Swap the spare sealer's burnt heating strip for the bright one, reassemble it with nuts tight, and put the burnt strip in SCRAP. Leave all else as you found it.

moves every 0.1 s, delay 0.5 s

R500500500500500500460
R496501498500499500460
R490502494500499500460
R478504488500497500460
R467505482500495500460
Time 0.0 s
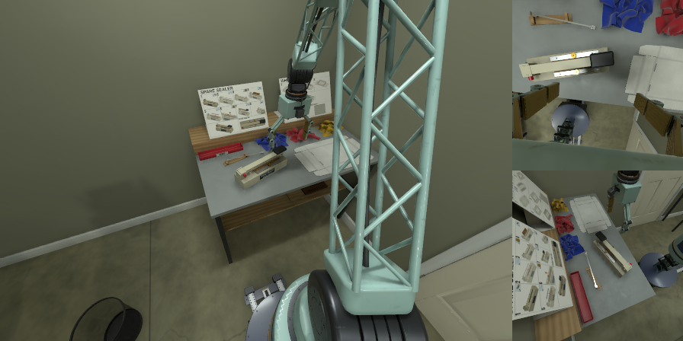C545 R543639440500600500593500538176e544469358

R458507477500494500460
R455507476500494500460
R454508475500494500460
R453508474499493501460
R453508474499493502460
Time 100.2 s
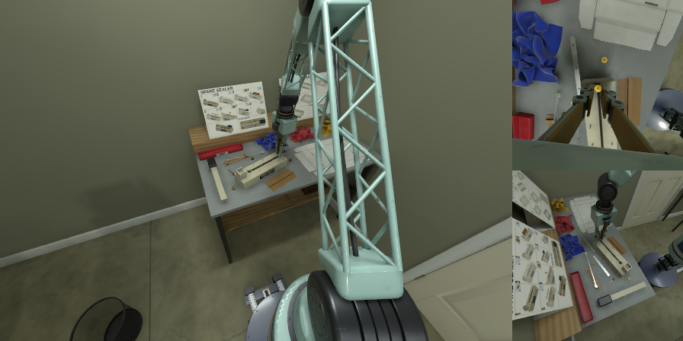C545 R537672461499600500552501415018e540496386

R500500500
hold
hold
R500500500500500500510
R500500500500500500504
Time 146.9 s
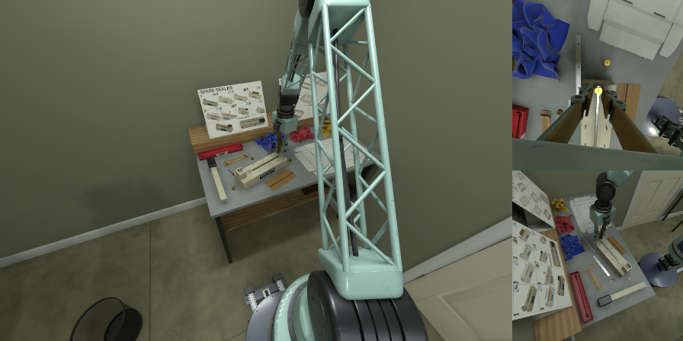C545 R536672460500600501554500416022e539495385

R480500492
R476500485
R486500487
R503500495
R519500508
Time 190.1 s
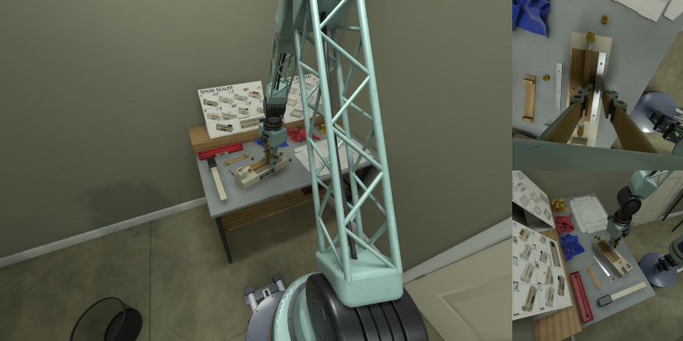C545 R520674438500600500561500421022e529488378

R499493500
R496486502
R491483506
R481483513
R472487521
R464494525
R461500527
R462508526
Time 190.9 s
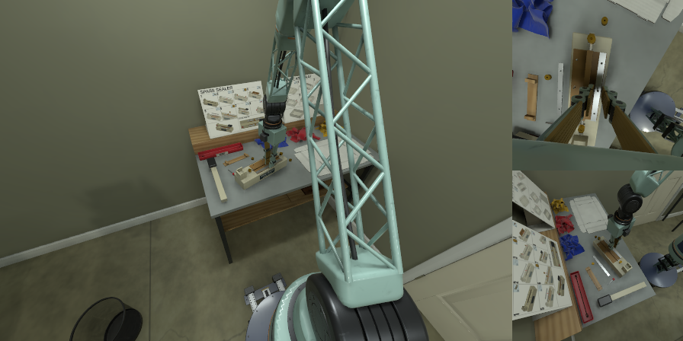C545 R519670438500600500561500421022e528485375

R467516523
R476527516
R485535510
R493536506
R497533502
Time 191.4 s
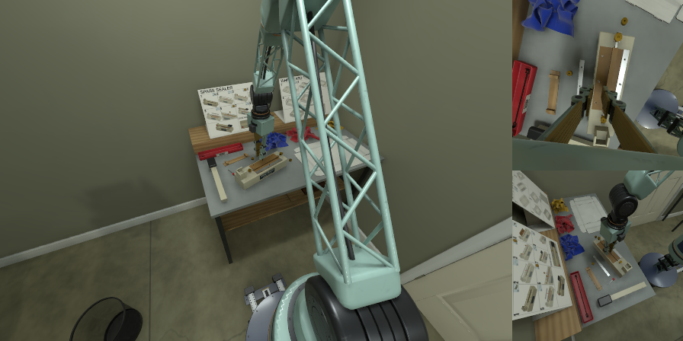C545 R502666450501600499561499421022e517491379

R500523500
R500514499
R501506499
hold
hold
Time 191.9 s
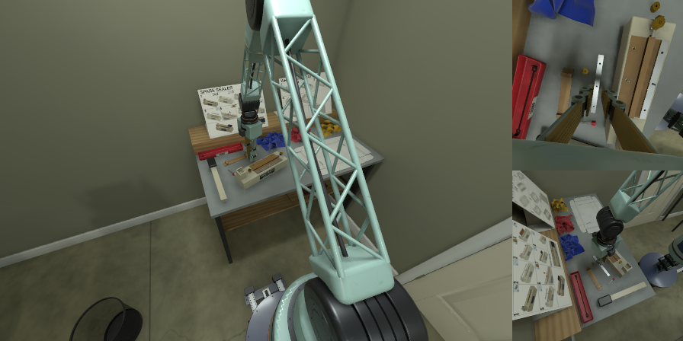C545 R493681457501600498561498421022e511505388

hold
R500504500
R500508500
R500510500
R500508500
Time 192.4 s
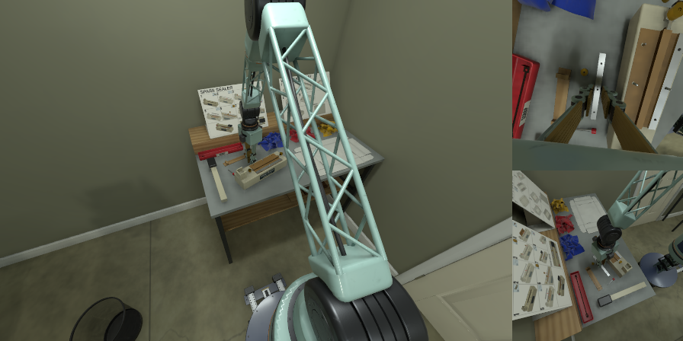C545 R493687457500600500561500421022e511507389

R500505501
hold
R500500500
R500499499500500500487
hold
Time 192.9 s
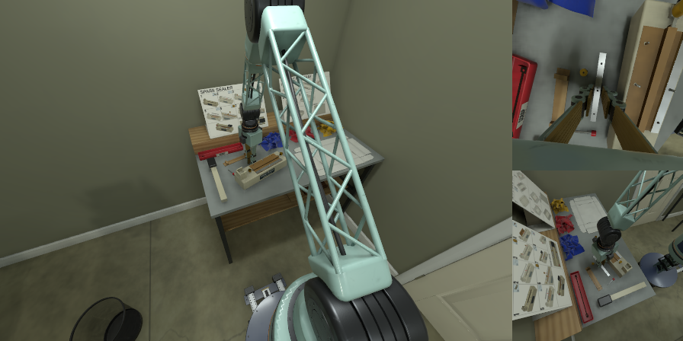C545 R493690457500600500561500421022e510509391

hold
hold
hold
hold
R500497500
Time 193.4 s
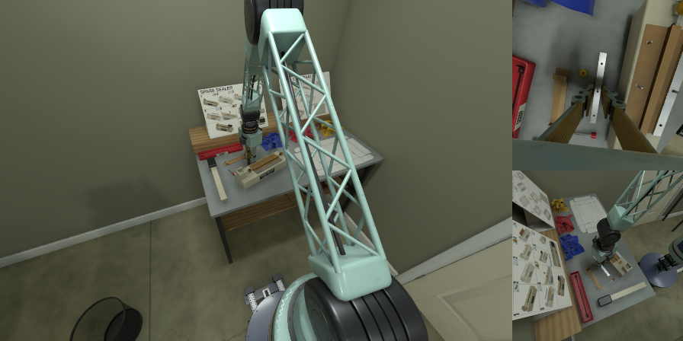C545 R493690457500600500561500421020e510509391

R500492500
R500481500
R500472500
R502463499
R505459499
R515460494
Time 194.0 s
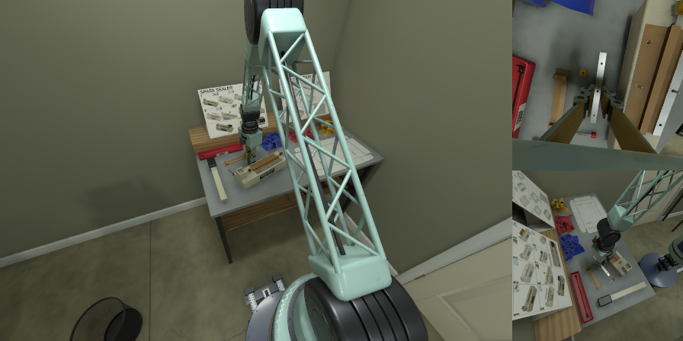C545 R493690457500600500561500421015e510508390

R524469491
R533485488
R535498487
R528507489
R517507494
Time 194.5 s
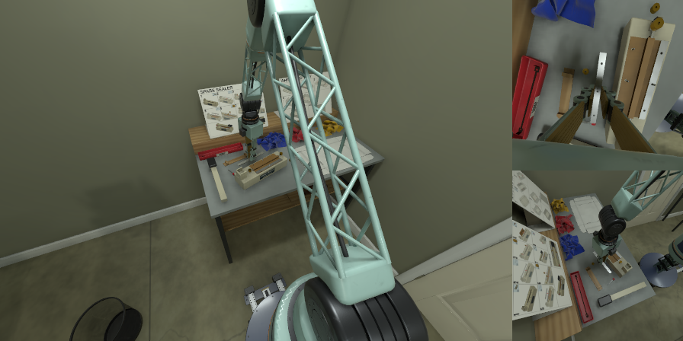C545 R494672456500600501561501421015e515495381

R507505498
hold
hold
hold
hold
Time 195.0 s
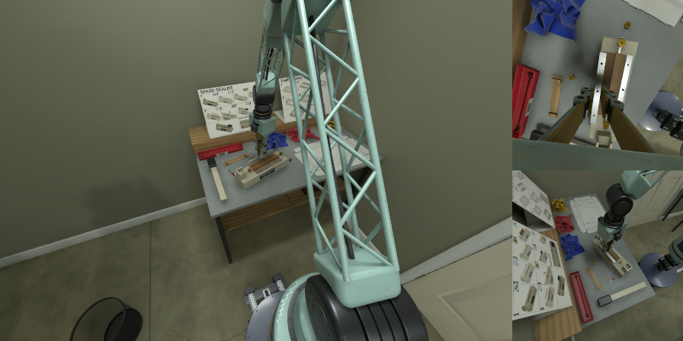C545 R510667450499600500561501421015e524490379

R500501500
R500503500
R500505500
R500505500
R500505500
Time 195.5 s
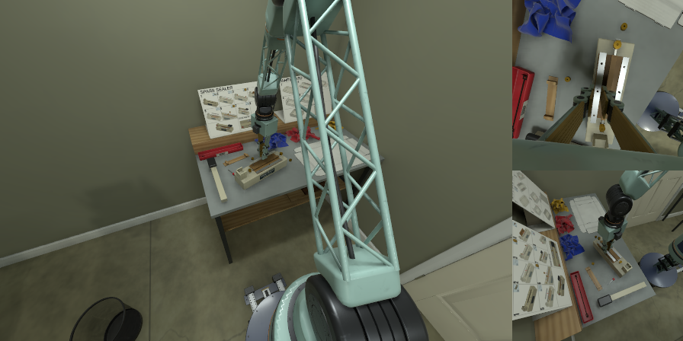C545 R511668450500600500561500421015e524490379

R500505500501500500500
R500506500
R500505500
R500505500
R500504500
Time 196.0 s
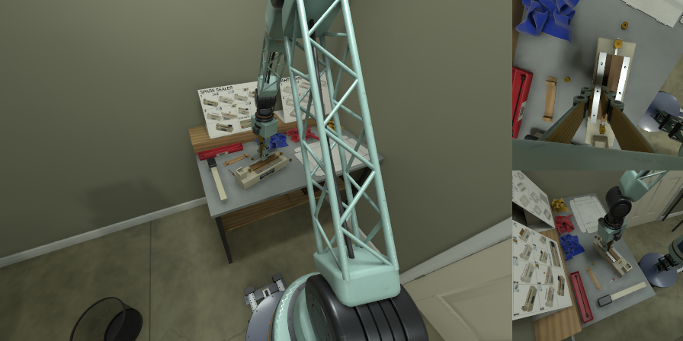C545 R511671450500600500561500421015e524492380

hold
hold
hold
R500500500500500500510
R500500500500500500506
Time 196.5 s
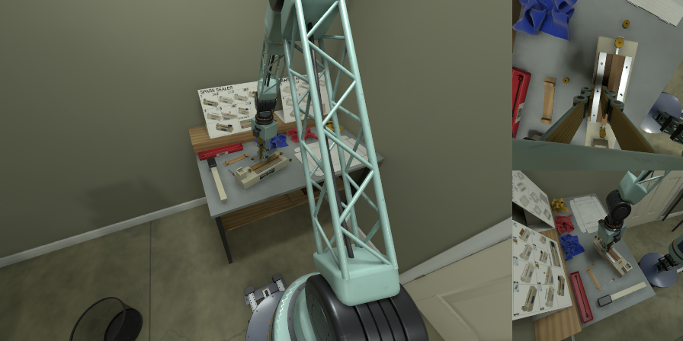C545 R511673450500600500561500421015e523493382

hold
hold
hold
hold
hold
hold
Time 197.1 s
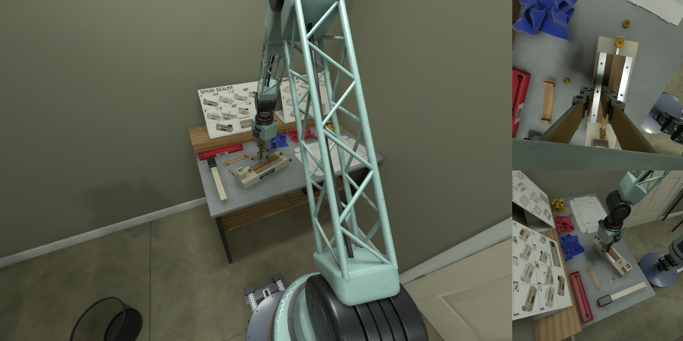C545 R511674450500600500561500421022e523493382

R500496500
R499491500500501500508
R497485503500505500500
R495482507500510500500
R490484514499519500500
R486489520499527500500
R483497523500532500500
R482503523500533500500
R482513524501532500500
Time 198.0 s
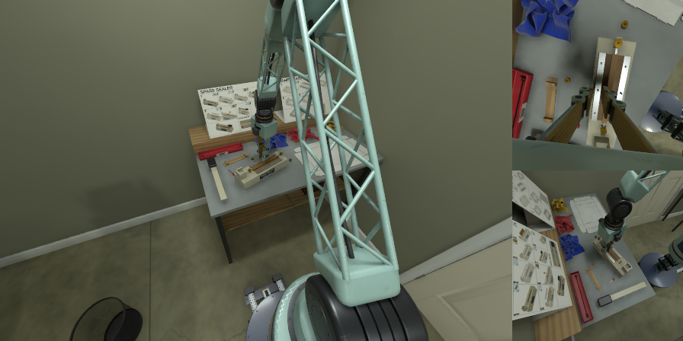C545 R510669451500600501557501418026e523490379

R484525522501530501500
R486536520501527501500
R488541517501524501500
R490534512502517500500
R494522508502511500500
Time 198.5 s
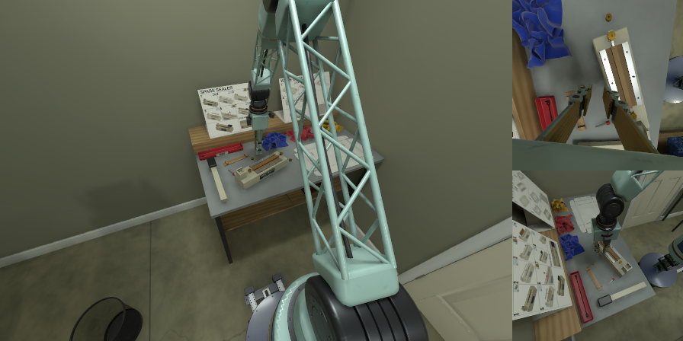C545 R502666462501600499507499400030e518497384

R497510504502505501500
hold
hold
hold
R500502500501500500500
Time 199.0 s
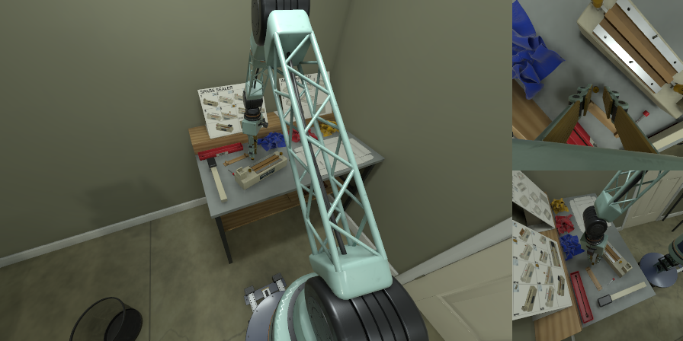C545 R495683471501600498464499407030e513513394

R500505500
R500509500
R500511500
R500509499
R500506499
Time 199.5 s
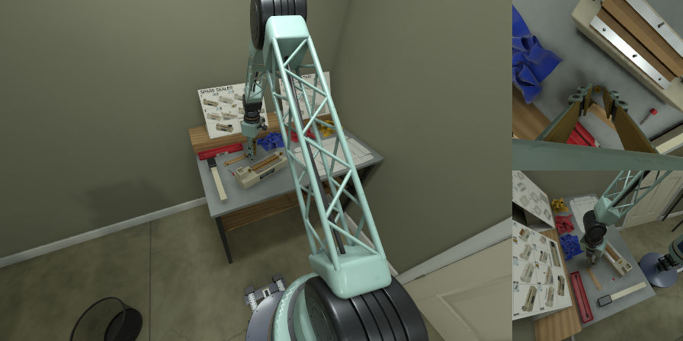C545 R495685471500600500462500408030e513513394

R500503500
hold
R500500500500500500480
hold
hold
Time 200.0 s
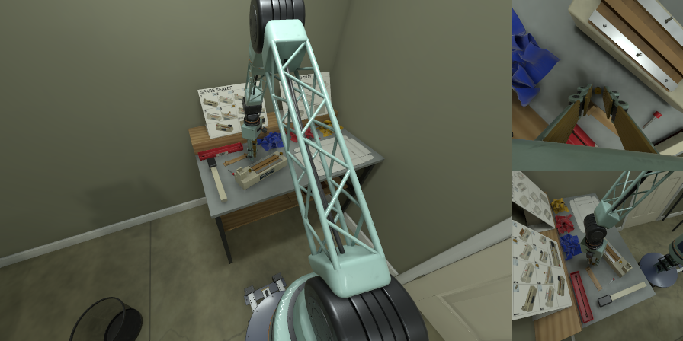C545 R495689471500600500462500408030e513515396

hold
hold
hold
R500497500
R500492500
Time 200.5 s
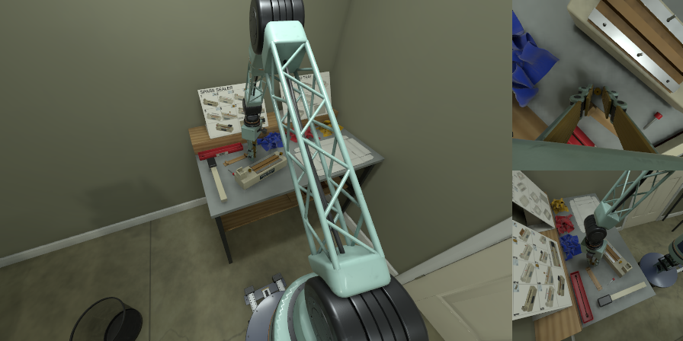C545 R495690471500600500462500408018e513516396

R500482500
R500473499
R502465497499497500500
R504463495499492500500
R508467489499484500500
R512473483499476499500
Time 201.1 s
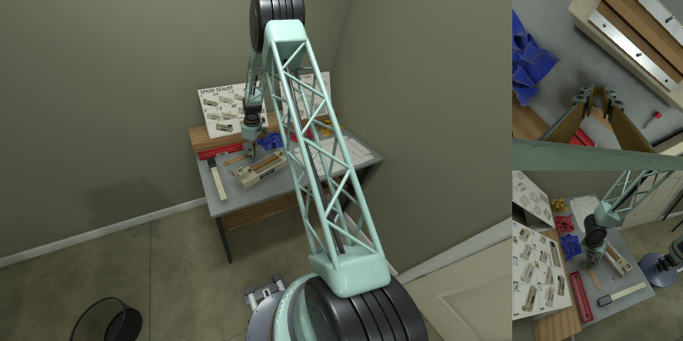C545 R495687471500600500462500408018e513513394

R515480479499471499500
R517485477499468500500
R518492476499467500500
R518497477499467499500
R516503479498469499500
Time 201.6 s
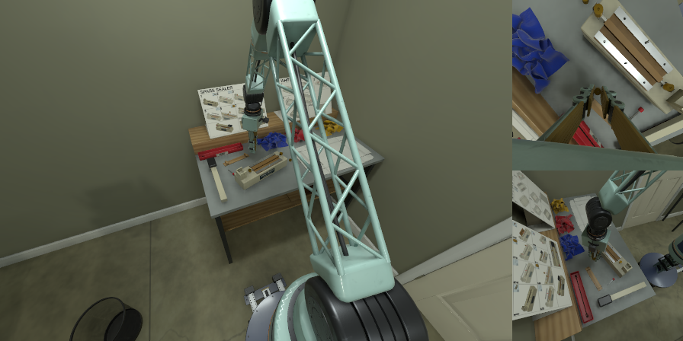C545 R498670468500600501479501402018e517499385

R514507481498473499500
R510508486499480499500
R506506491499489499500
R503503496499495499500
hold
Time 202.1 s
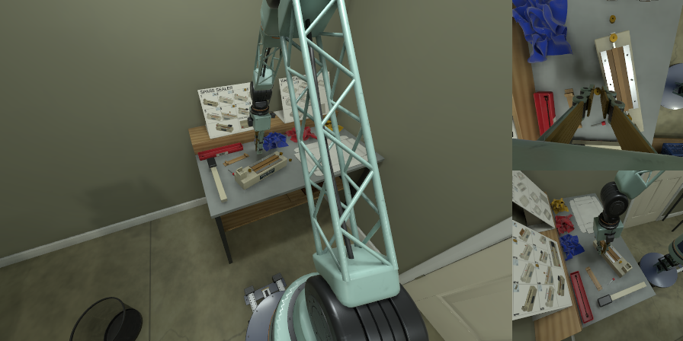C545 R507664455499600502538502408018e523490378

hold
hold
R500501500
R500502500
R500504500
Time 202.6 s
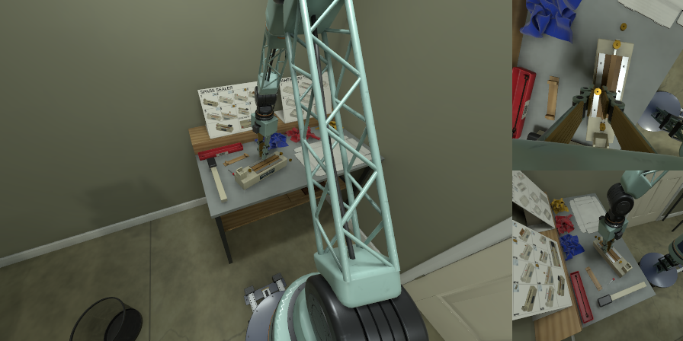C545 R511667450500600500561500421018e524490378

R500505500
R500505500
R500504500
R500504500
R500504500
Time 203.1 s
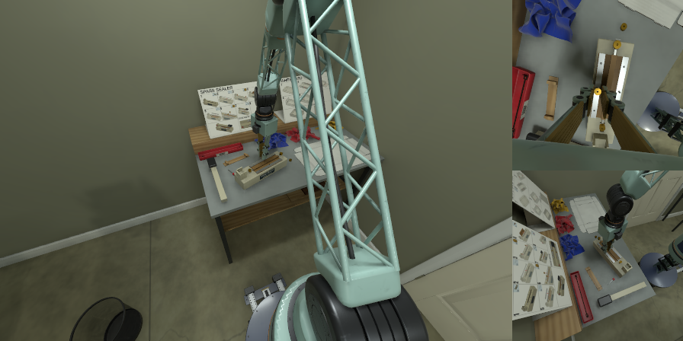C545 R511668450500600500561500421018e524490379

R500503500
hold
hold
R500500500500500500510
R500500500500500500504
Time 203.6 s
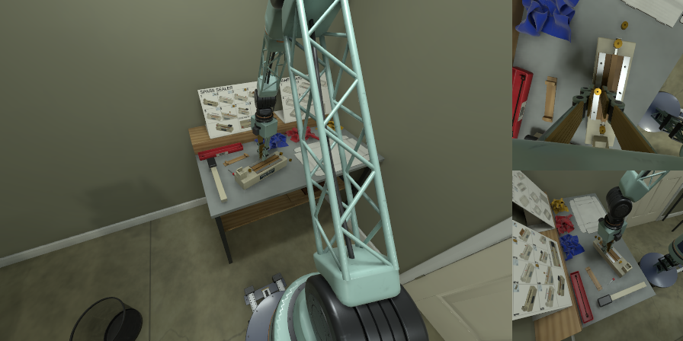C545 R511671450500600500561500421018e523492380

hold
hold
hold
hold
R500501500502500497500
R499501499504500494500
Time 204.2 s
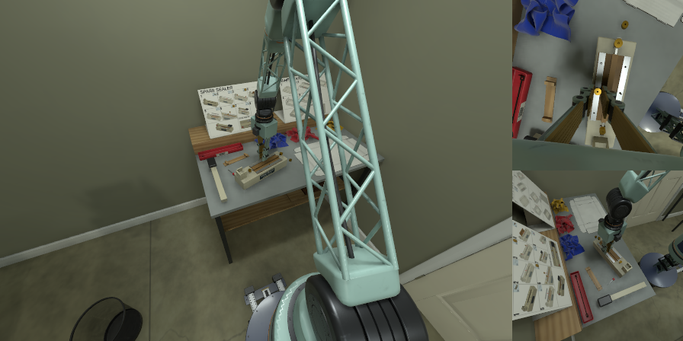C545 R511671450500600500561500421022e523492380

R497502497507500491500
R497502497509500489500
R496502497509500488500
R496502497509500488500
R496503497508500488500
R497502498507500489500
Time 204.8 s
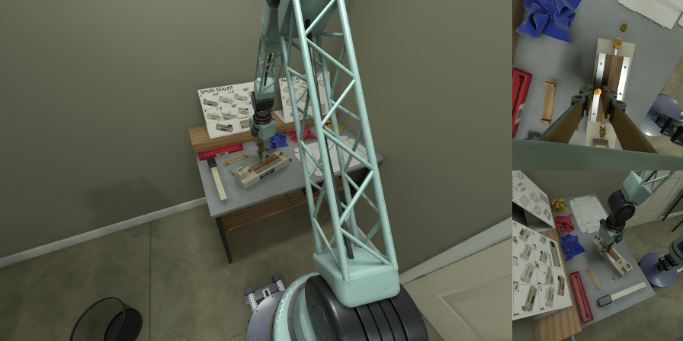C545 R510672449507600505561500421022e519491379

R498501499506500491500
R498500499
hold
R500501500
hold
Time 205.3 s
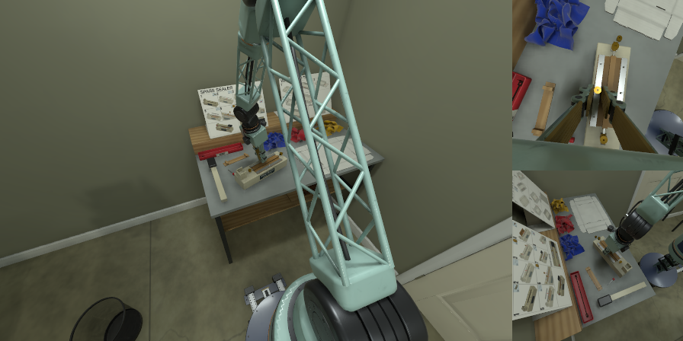C545 R509673448525595520561500421022e507491375

R500500500500500500488
hold
hold
hold
hold
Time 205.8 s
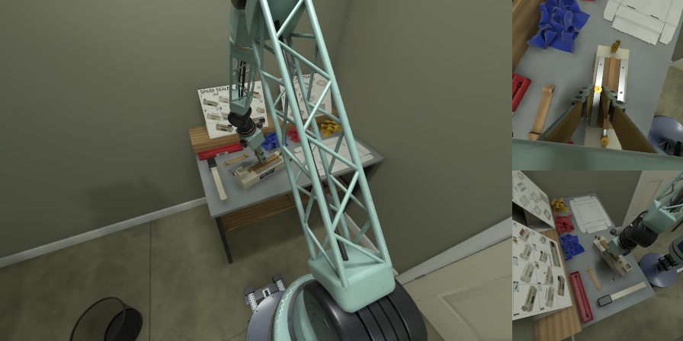C545 R508673448529593523561500421022e503491375

hold
R500498500
R500494500
R499489500
R498486502499500501500
R495487506496500504500
R492489511493500508500
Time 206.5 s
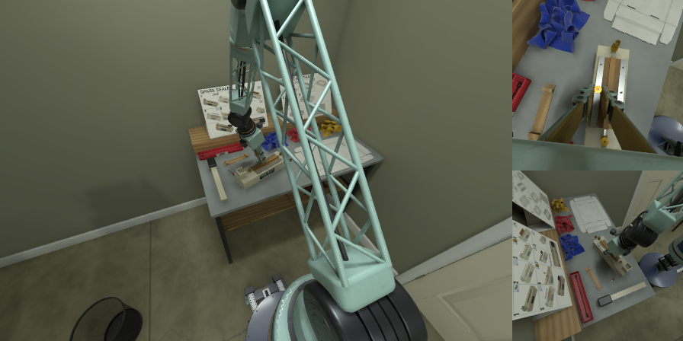C545 R508673448529593523561500421018e504491374

R489491514492500511500
R488496515491500513500
R486502517491500514500
R486505518491500514500
R486507517490500515500
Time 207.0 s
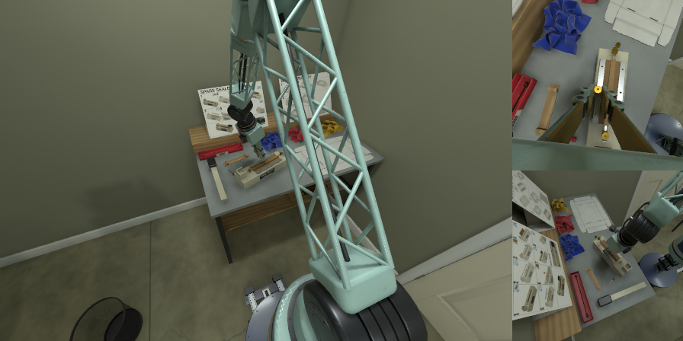C545 R506666450525595518561499421018e507488372

R485515518488500518500
R484524520487500520500
R489525516486500522500
R496520510487501522500
R501516506488501522500
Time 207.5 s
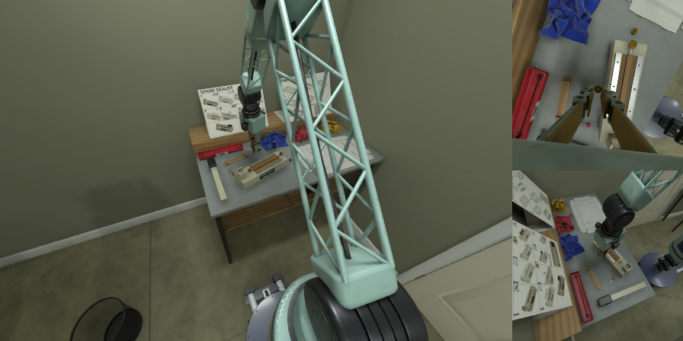C545 R499667458504600501561498421018e515494381

R502514504487501522500
R503513503486501521500
R504513503486501521500
R504514503487501519500
R504513502488501518500
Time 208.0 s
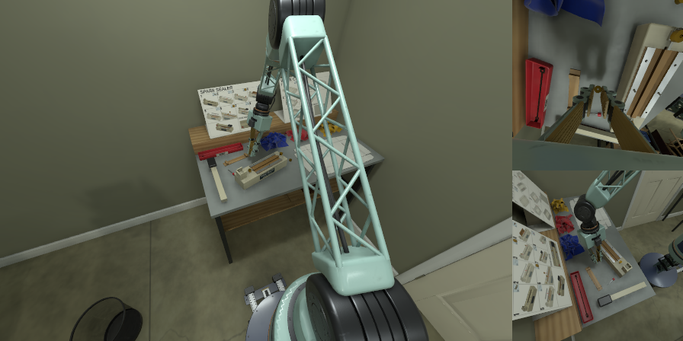C545 R494677465472593476562498421018e528517400

R502513501491501514500
R502513501494501509500
R500512500
R500511500
R500507500
